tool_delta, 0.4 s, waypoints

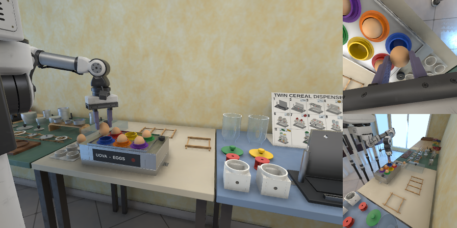R -270 211 674, -1 100 0, -78 0 -62, 38. Base. Camera 370, 0 23 97, 100 -1 0

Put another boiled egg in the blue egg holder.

R504497505501501501498 B500500500
